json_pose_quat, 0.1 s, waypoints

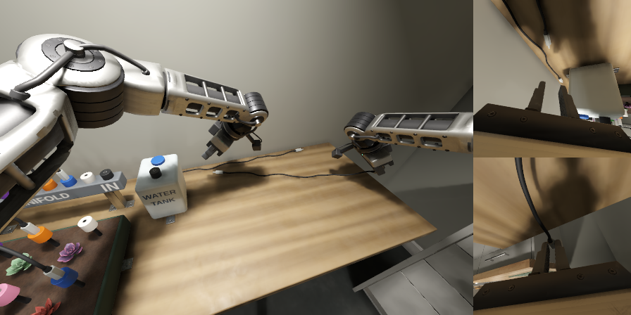R 517 -471 60, -1 -65 -76, 100 -2 0, 12. L 532 88 121, 22 60 -77, -94 35 0, 27. Base. Head 0 40. Camera 125 0 441, 77 0 -64, 0 -100 0
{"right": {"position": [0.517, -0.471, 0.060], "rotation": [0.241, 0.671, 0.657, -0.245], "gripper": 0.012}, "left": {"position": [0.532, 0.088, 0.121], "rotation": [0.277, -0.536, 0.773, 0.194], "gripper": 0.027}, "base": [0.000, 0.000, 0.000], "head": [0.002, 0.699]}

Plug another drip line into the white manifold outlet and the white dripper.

{"right": {"position": [0.522, -0.466, 0.060], "rotation": [0.243, 0.666, 0.661, -0.244], "gripper": 0.000}, "left": {"position": [0.531, 0.094, 0.121], "rotation": [0.278, -0.533, 0.775, 0.194]}, "base": [0.000, 0.000, -0.018], "head": [0.003, 0.700]}
